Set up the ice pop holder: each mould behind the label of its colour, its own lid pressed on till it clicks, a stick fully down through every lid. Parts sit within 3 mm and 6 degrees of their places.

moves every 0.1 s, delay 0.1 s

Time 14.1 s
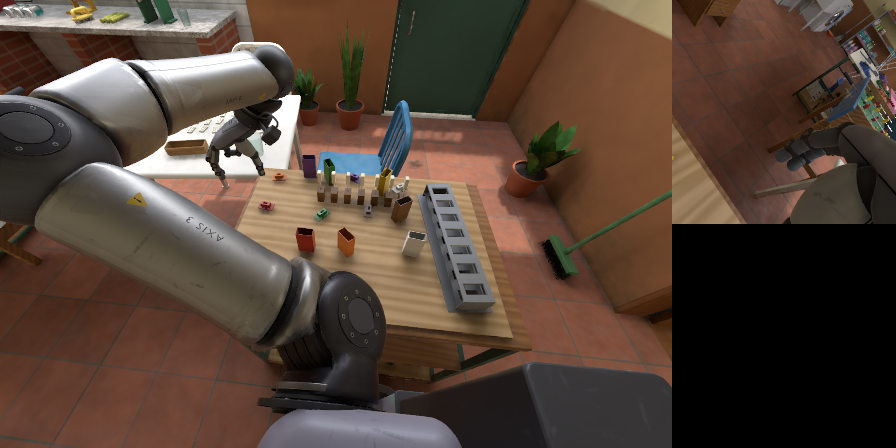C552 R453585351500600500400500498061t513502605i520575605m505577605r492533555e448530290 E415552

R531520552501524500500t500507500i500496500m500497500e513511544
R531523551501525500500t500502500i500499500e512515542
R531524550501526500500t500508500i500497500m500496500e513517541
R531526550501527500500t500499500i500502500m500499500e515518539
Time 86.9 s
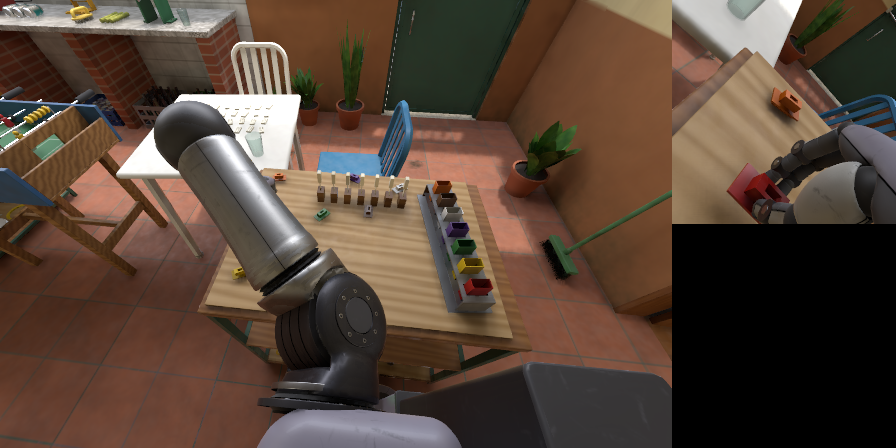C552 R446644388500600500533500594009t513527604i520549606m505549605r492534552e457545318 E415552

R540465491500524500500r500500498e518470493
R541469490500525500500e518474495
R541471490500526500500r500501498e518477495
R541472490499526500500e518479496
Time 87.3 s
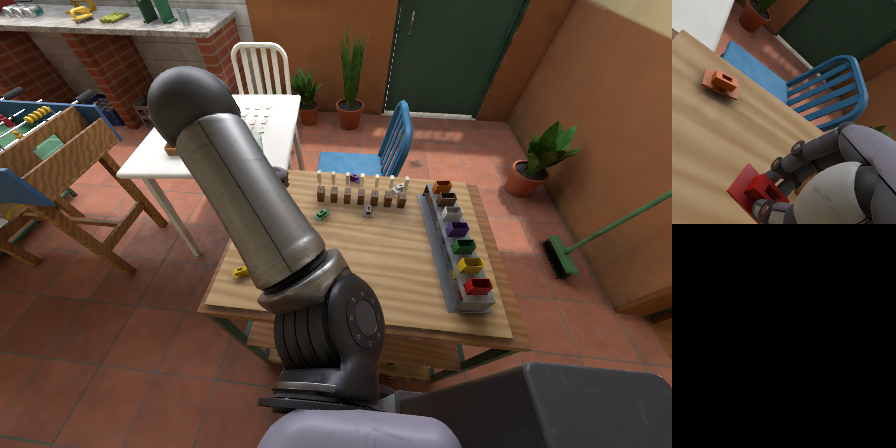C552 R459634386499600501556500583009t513527604i519549606m505549605r492534550e462535316 E415552

R541473490499526500500
R541474490499526500500r500501498
R541474490500526499500
R542474490500526499500
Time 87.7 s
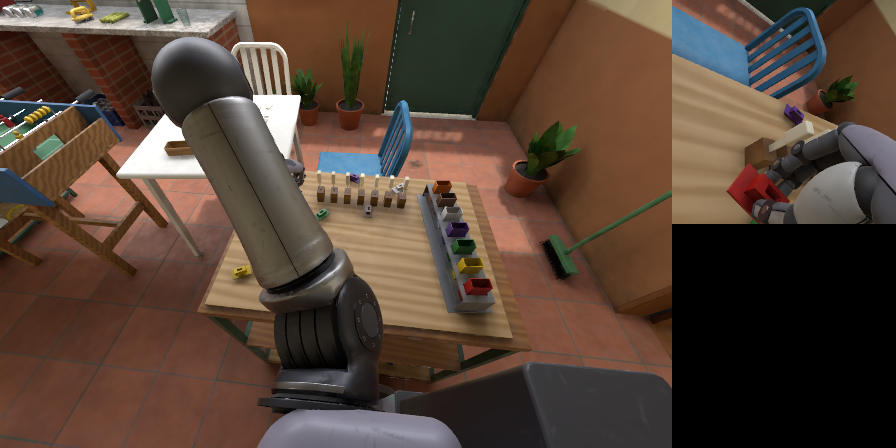C552 R471626383499600500577501564009t513527604i519549606m505549605r491536547e468529315 E415552

R542474491500526499500
R542475490500526500500
R542476490500526500500e515490497
R542476490500526500500e514491497
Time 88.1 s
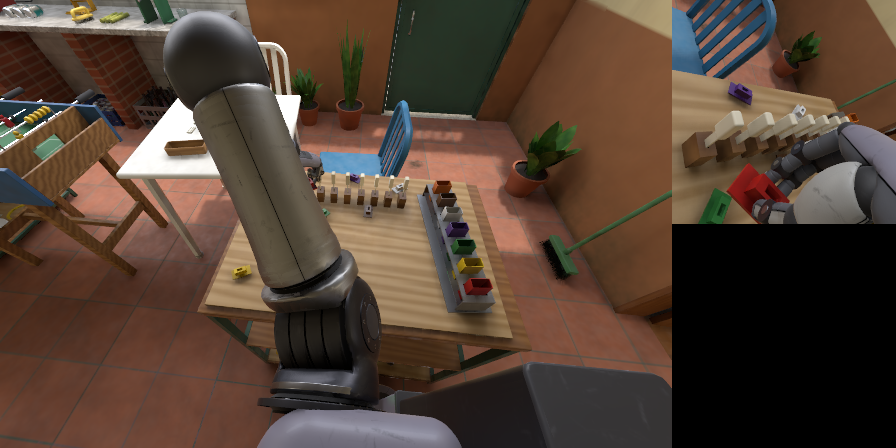C552 R484619380499600501592500540009t513527604i519549606m505549605r492536547e473525313 E415552

R542477490500526500500
R543477490500526500500
R544479490499525499500
R546481489499523499500
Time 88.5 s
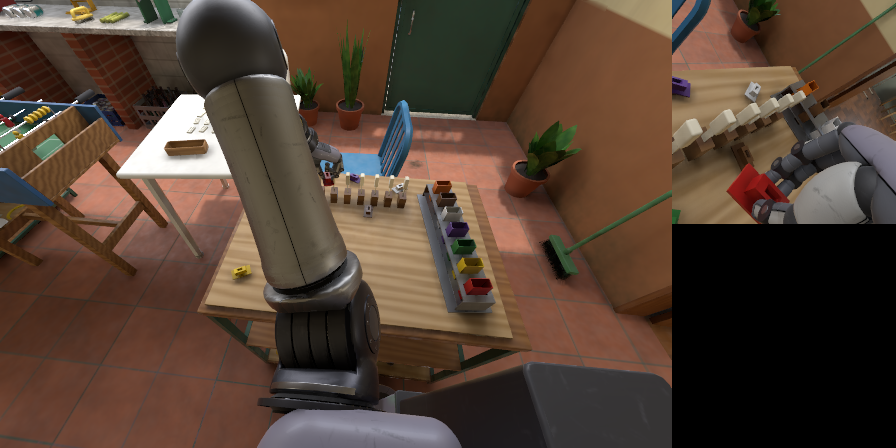C552 R498611377499600501599501513009t513527604i519549606m505549605r492536547e478522312 E415552

R546485489499521499500e515497502
R540495490500517500500e511500504
R531503492500513500500
R519506495
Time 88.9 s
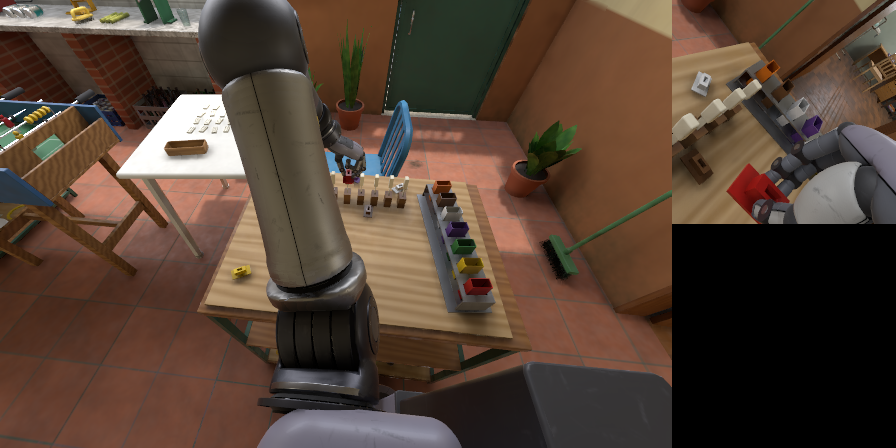C552 R511609375499600500600501493009t513527604i519549606m505549605r492536547e482521313 E415552

hold
R503502498
Rt501517494m500493497
hold
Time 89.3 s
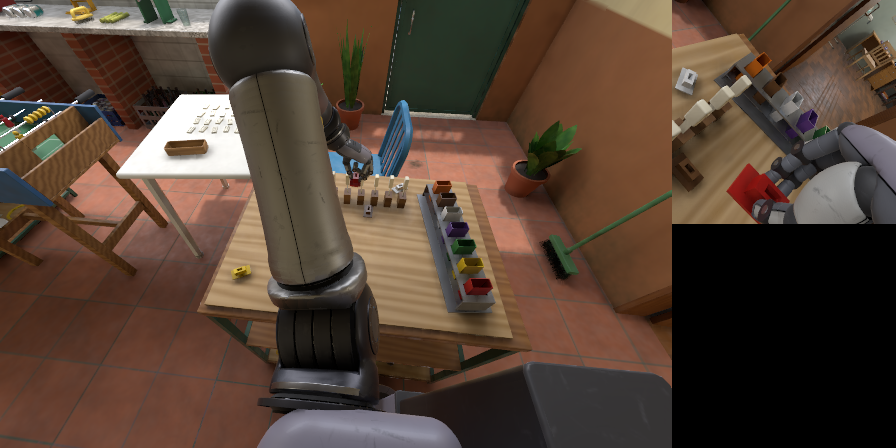C552 R513610374499600500600501490009t513527604i519549606m505549605r492536547e483522314 E415552

hold
hold
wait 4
R508499491504501494500
R518499482507502488500
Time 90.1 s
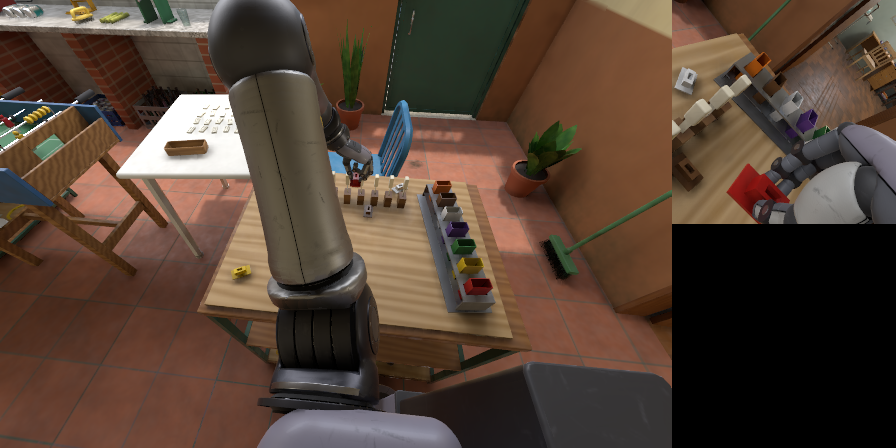C552 R513610374500600500600500490009t512527604i519549606m505549605r492536547e482522314 E415552

R528499473510504483500
R534499468511504480500
R539500465511504478500
R543500463511504477500e457520494
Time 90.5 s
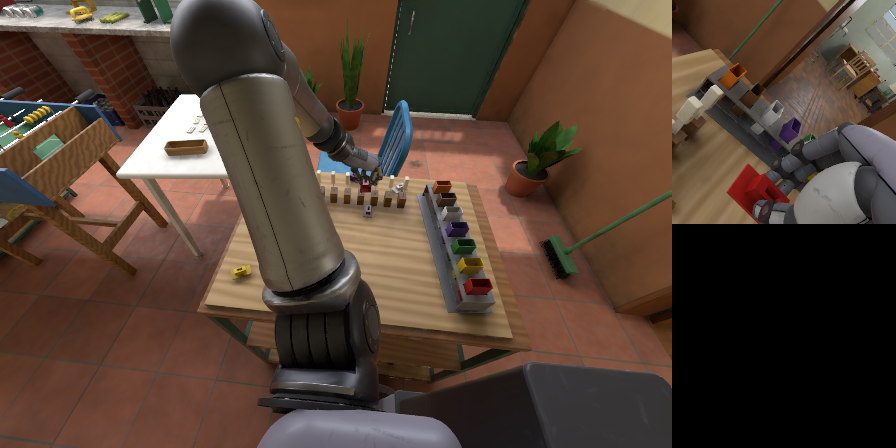C552 R522610367517598510598484486009t512527604i519549606m505549605r492536547e472523310 E415552

R547500460511505477500e457528499
R550500457510505477500
R553500456509505478500
R556501455507505479500
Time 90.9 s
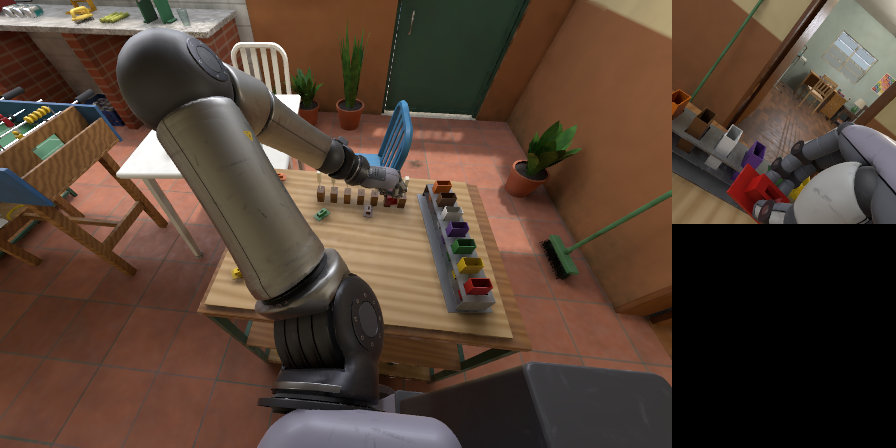C552 R538610355541589519590463478009t512527604i519549606m505549605r492536547e458533310 E415552

R558501455506505481500
R559500455504506484500
R560499456502505488500
R560499456500505491500
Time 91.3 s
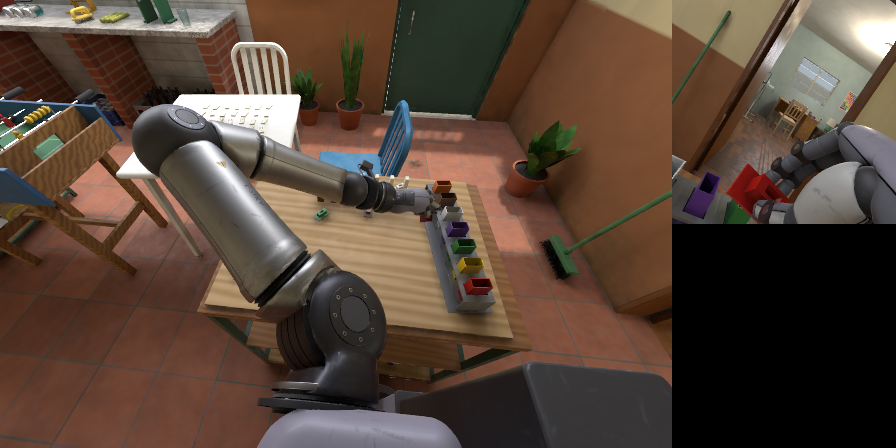C552 R556611342559578522580447471009t512527604i519549606m505549605r492536547e450556318 E415552

R561499456498505496500
R562498455497505500500e536579531
R562497455495505505500e551561533
R561496455495504509500
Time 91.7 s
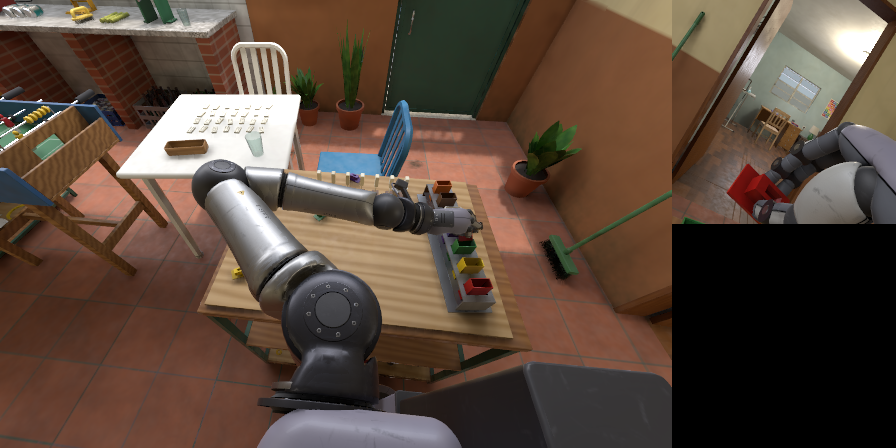C552 R575611329563576517576443469009t512527604i519549606m505549605r492536547e459581328 E415552

R555496454497504514500
R546497454499504518500
R530498459503506521500
R515499465506508521500
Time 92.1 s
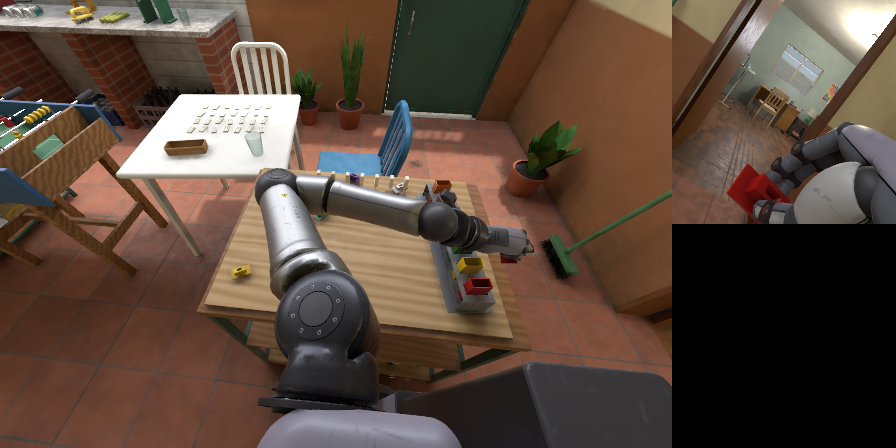C552 R592611315552585511582454467009t512527604i519549606m505549605r492536547e480585337 E415552

R502501473507512520500
R495503480508515518500
R492504485507518517500
R492504488507520515500
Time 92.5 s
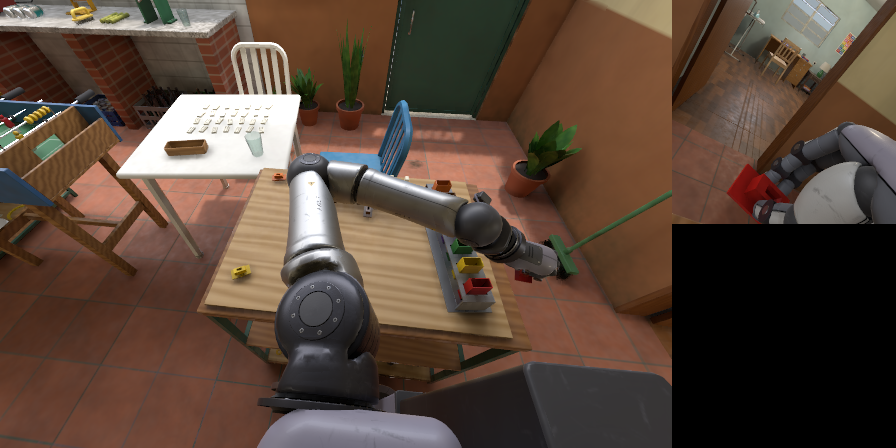C552 R593612307534593513585475454009t512527604i519549606m505549605r492536547e489580339 E415552

R492505490506521514500
R492505492505522513500
R492506495504523511500
R492506497503524510500
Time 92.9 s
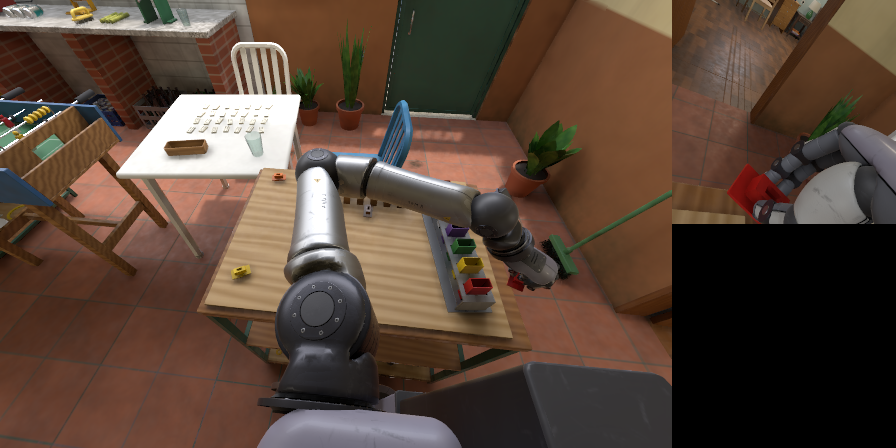C552 R590614304522597513575491435009t512527604i519549606m505549605r492536547e493579340 E415552

R492507499503525509500
R492507501502525509500
R492508503501525508500
R492508505500525508500
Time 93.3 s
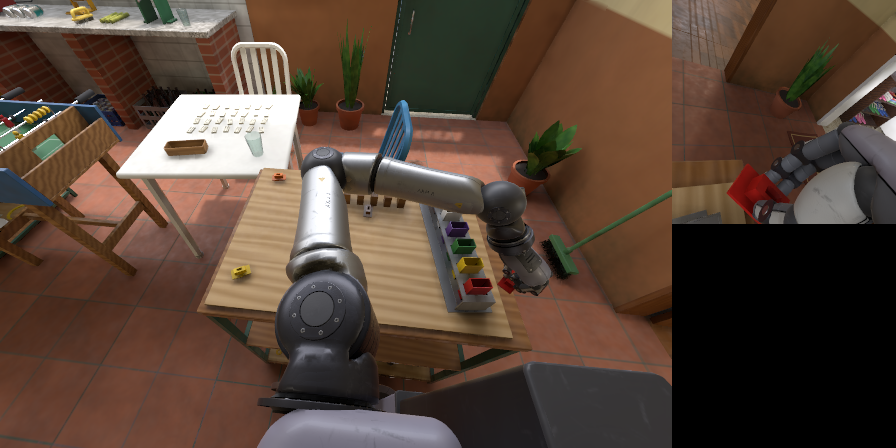C552 R588616304515598511556500417009t512527604i519549606m505549605r492536547e495578340 E415552

R493509507499525507500
R493509508499525507500
R493510509498525507500
R492510510497524507500
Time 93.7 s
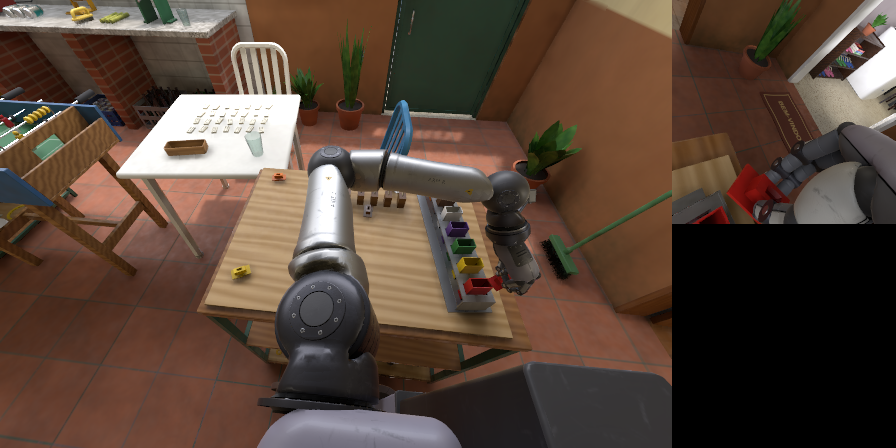C552 R585620306510599507532503405009t512527604i519549606m505549605r492536547e499578340 E415552

R493511511497524507500
R493511511496523507500
R495514509497518506500
R496516506498512504500
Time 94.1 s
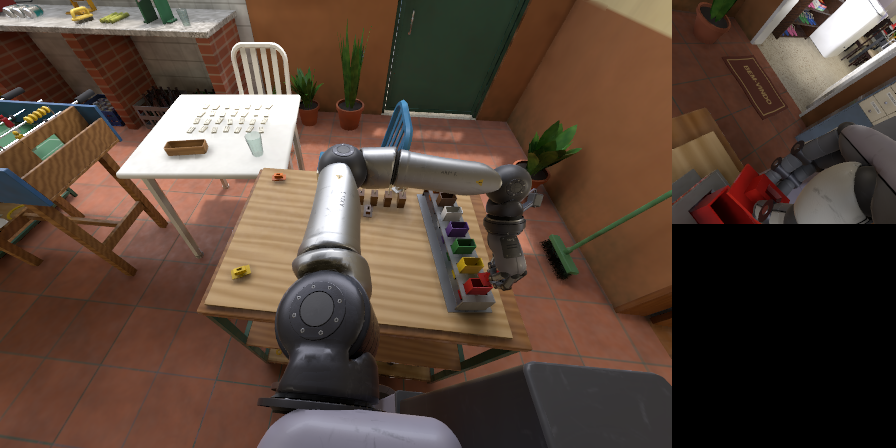C552 R583623310503600501506501400009t512527604i519549606m505549605r492536547e505576340 E415552

R497514502
hold
hold
hold
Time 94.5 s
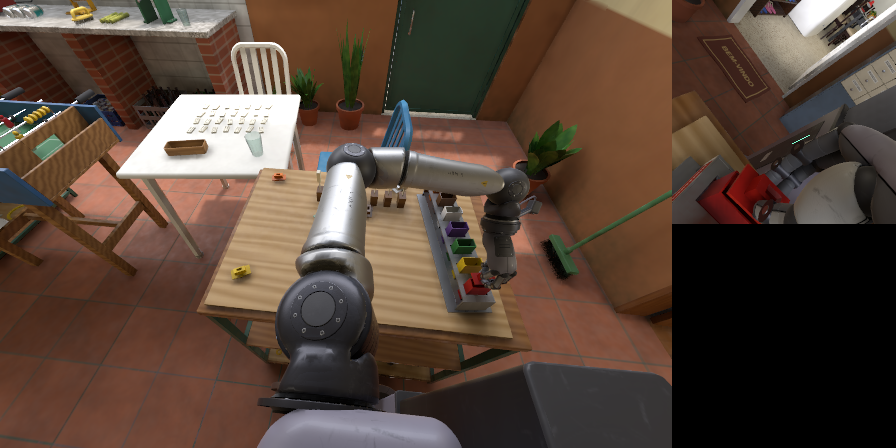C552 R583627311501600500499500400009t512527604i519549606m505549605r492536547e506576339 E415552

hold
hold
R500501500499501499500
R500502500497502498500
R500505500
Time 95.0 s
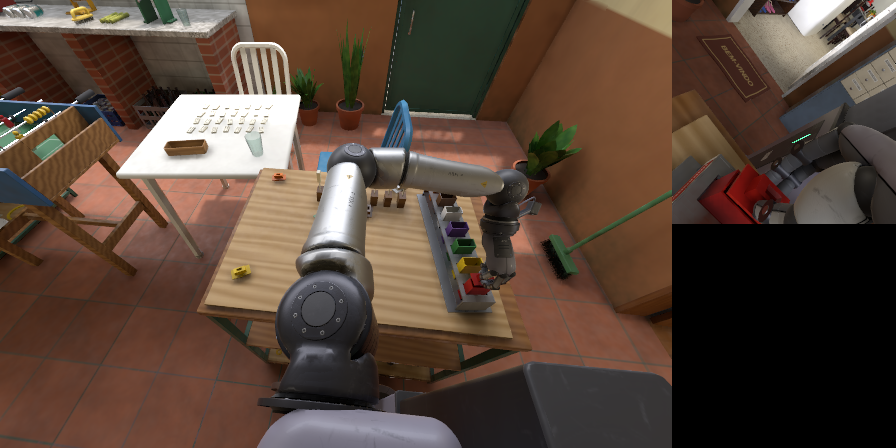C552 R583628311501600499498499400009t512527604i519549606m505549605r492536547e506576340 E415552

R499506500498502499500
R499507499
R499507499
R499507499
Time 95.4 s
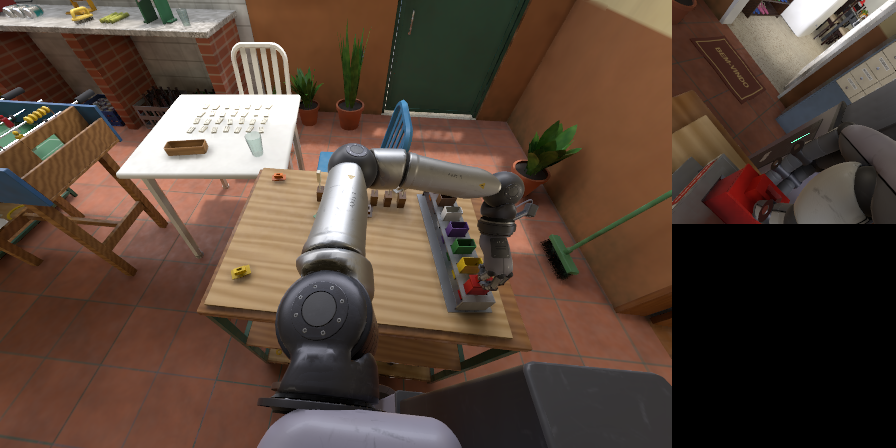C552 R583630311502600497496497400009t512527604i519549606m505549605r492536547e507576339 E415552

R499507499
R499507499
R499508500
hold
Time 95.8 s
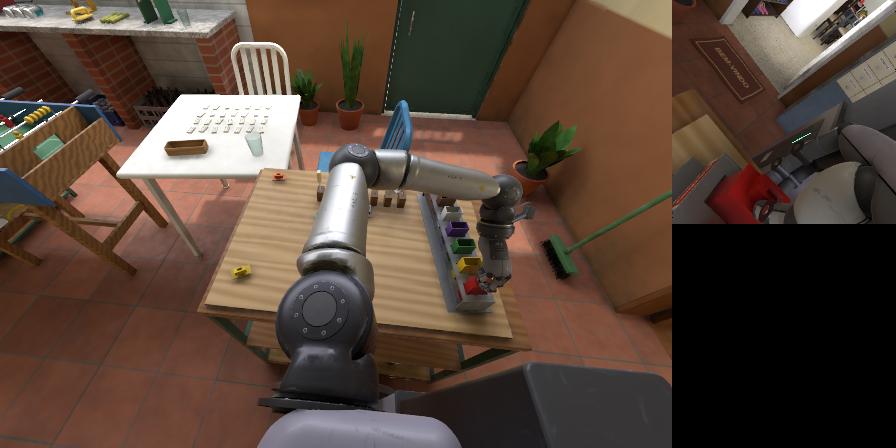C552 R583631311502600497496497400009t512528604i519549606m505549605r492536547e508576340 E415552

hold
R499503501
R498501501t503516494
R499500501
hold
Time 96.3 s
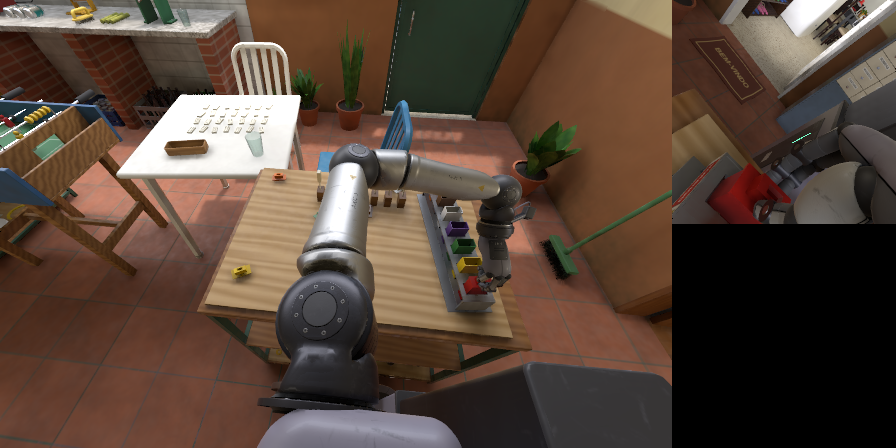C552 R583631311502600497496497400009t512528604i519549606m505549605r492536547e507576340 E415552

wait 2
Rt501508498i500495499m500496499
R499500500t500501500i500499500m500499500
Rt500499500i500501500m500501500
R498498500t500498500i499503500m500503500
R497489502500499500500t500496500i500504500m500504500
R495479506500497500500t500494500i500508500m500506500r500499502
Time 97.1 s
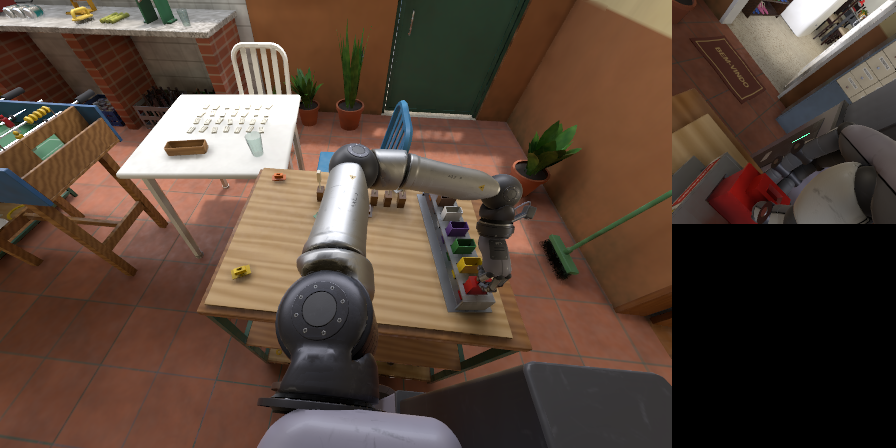C552 R583631311502600497496497400014t512525604i520551606m505552606r492536547e507576340 E415552

R487475520500492500500t500496500i500506499r500499504
R479479535501487500500r500498505
R473487544501482500500r500499505
R470494546501479500500t501499500i500501500m500502500r500500504
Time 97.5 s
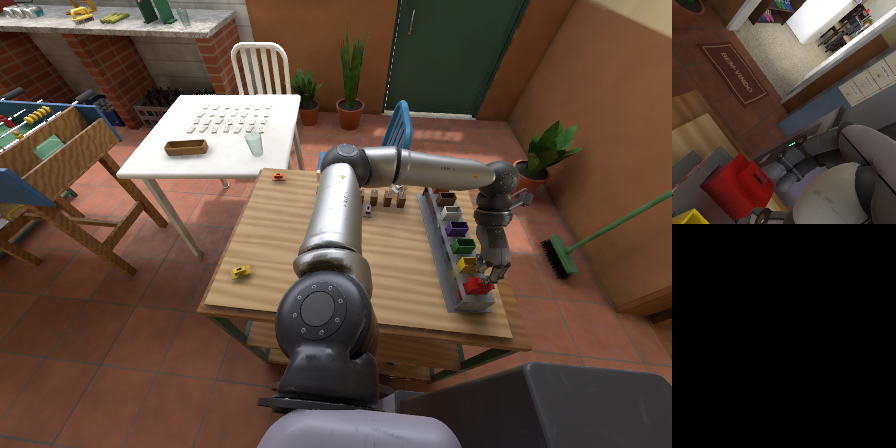C552 R579625318502600497505497400024t512521604i520558605m505557606r492534552e498578340 E415552

R470500545500476500500r500500503
R470503543500476501500
R470504543501475501500
R470505542501475501500
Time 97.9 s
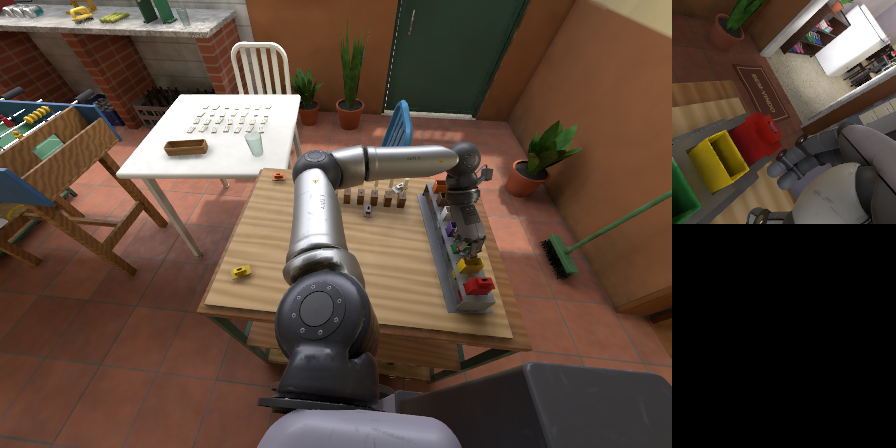C552 R570625332502600498530497404026t513520604i520558605m505559606r492534555e486581339 E415552

R469506542501475501500
R468507541500475500500
R468508541501475500500
R467508541501475501500
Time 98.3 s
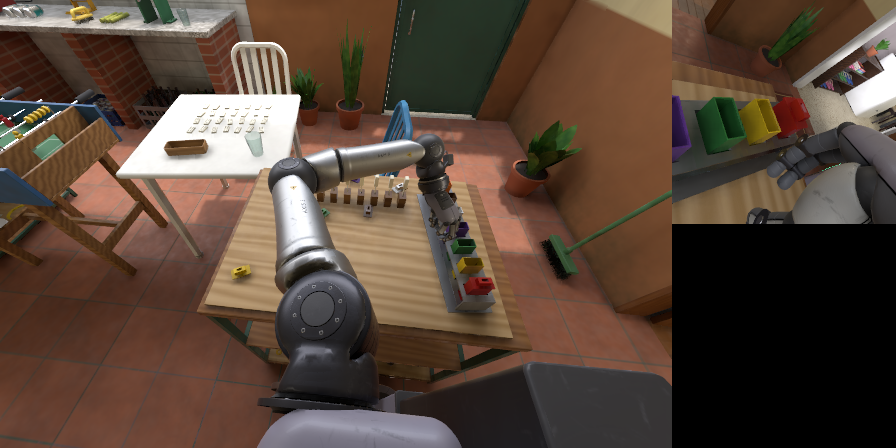C552 R561627345502600499554498416026t513520604i520558605m505559606r492534555e475583336 E415552

R467508540501475501500
R466508539500475501500
R466508538500475501500
R465509538500475501500
